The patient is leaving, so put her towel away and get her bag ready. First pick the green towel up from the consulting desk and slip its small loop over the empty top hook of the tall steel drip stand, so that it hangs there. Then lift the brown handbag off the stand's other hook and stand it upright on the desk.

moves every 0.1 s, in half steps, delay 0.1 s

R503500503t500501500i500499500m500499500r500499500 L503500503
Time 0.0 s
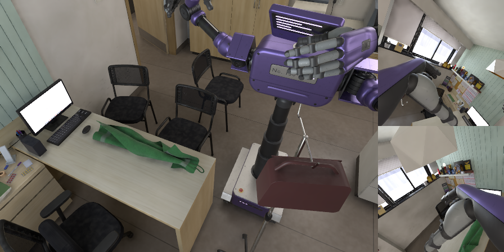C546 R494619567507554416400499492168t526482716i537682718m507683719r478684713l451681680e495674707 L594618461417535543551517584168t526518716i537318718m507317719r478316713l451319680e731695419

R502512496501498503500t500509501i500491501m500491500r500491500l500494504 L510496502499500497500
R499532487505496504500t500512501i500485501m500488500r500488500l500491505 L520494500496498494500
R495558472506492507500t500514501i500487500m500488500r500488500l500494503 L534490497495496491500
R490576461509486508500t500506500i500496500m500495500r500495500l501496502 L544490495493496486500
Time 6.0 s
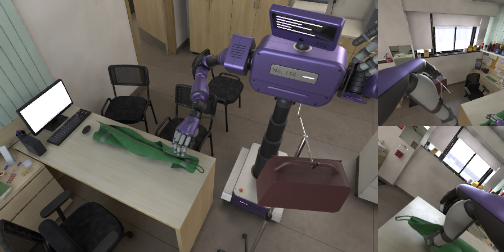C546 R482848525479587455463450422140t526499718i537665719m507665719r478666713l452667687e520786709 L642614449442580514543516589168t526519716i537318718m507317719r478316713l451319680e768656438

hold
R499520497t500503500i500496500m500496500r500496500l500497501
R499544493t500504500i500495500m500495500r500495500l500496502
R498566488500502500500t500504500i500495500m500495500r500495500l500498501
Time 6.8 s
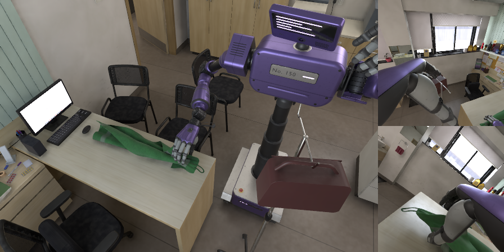C546 R480867521478587455462450422124t527506718i537655719m507656719r478657713l452662689e526798702 L642614448442580515543515589168t526519716i537318718m507317719r478316713l451319680e768656439

R493550482t500504500i500495500m500495500r500495500l500494502
R494538484i500495500m500495500r500495500l499495500
R494526489t500504500i500495500m500495500r500495500
Rt500504500i500495500m500495500r500495500l500499499
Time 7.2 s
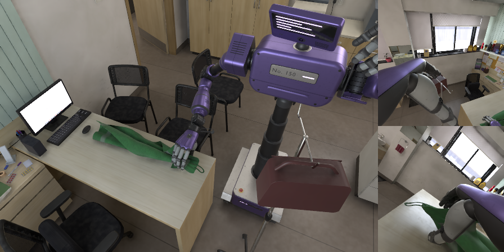C546 R478877517478587455462450422113t527510718i537649719m507650719r478651713l452652692e529805696 L642614448442580514543515589168t526519716i537318718m507317719r478316713l451319680e768656439

R502502501t500504500i500495500m500495500r500495500l500496500
Rt500504500i500495500m500495500r500495500l500494500
R502500501t500504500i500495500m500495500r500495500
Rt500504500i500495500m500495500r500495500l500496500
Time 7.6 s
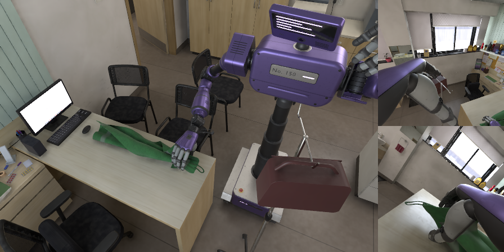C546 R478878517478587455462450422102t527515718i536642719m507643719r478644713l452646691e529806695 L642614449442580514543516589168t526519716i537318718m507317719r478316713l451319680e768656439

Rt500504500i500495500m500495500r500495500l500495500
Rt500505500i500495500m500495500r500495500l500495500
Rt500505500i500495500m500495500r500495500l500495500
Rt500505500i500495500m500495500r500495500l500495500
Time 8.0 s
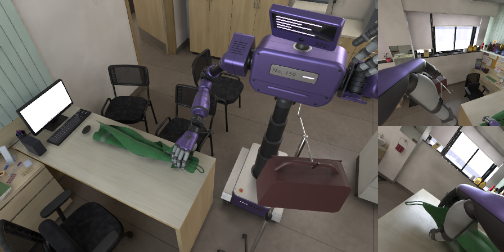C546 R478878516478587455462450422089t527520718i536636719m507637719r479637713l452641691e529806695 L642614448442580515543515589168t526519716i537318718m507317719r478316713l451319680e768656438

Rt500505500i500495500m500495500r500495500l500495500
Rt500505500i500495500m500495500r500495500l500495500
Rt500505500i500495500m500495500r500495500l500495500
Rt499505500i500495500m500495500r500495500l500495500
